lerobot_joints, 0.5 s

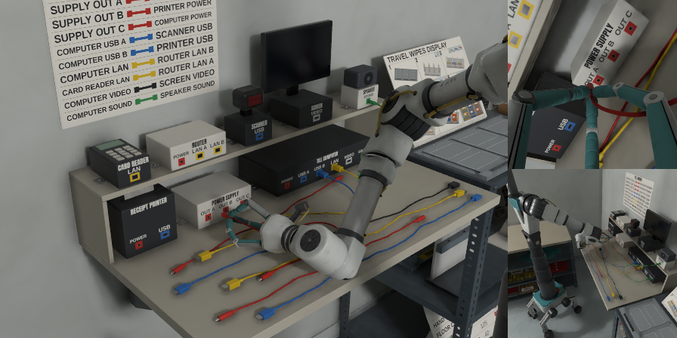R joints 54 38 -116 93 -22 -96 -47, 627 -271 912, 86 -47 -20, -17 9 -98, 3, tips 0 -9 199, 6 3 199, -6 3 199. Torso joints 483. Base. Camera 107 860 1621, 35 -84 -42, -93 -38 -1
{"j1.pos": 53.8, "j2.pos": 37.7, "j3.pos": -115.7, "j4.pos": 93.4, "j5.pos": -22.0, "j6.pos": -95.6, "j7.pos": -47.2, "grip.pos": 2, "thumb_x.pos": 0.0, "thumb_y.pos": -9.1, "thumb_z.pos": 199.2, "index_x.pos": 6.2, "index_y.pos": 3.1, "index_z.pos": 199.0, "middle_x.pos": -6.4, "middle_y.pos": 3.3, "middle_z.pos": 198.9, "t1.pos": 482.7, "forward.pos": 0.0, "left.pos": 0.0, "turn_left.pos": 0.0}

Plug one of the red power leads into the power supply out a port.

{"j1.pos": 53.9, "j2.pos": 37.6, "j3.pos": -115.9, "j4.pos": 93.3, "j5.pos": -21.8, "j6.pos": -95.2, "j7.pos": -47.1, "grip.pos": 0, "thumb_x.pos": 0.0, "thumb_y.pos": -3.9, "thumb_z.pos": 197.7, "index_x.pos": -0.4, "index_y.pos": -1.4, "index_z.pos": 196.0, "middle_x.pos": -0.5, "middle_y.pos": -1.1, "middle_z.pos": 196.7, "t1.pos": 482.8, "forward.pos": 0.0, "left.pos": 0.0, "turn_left.pos": 0.0}
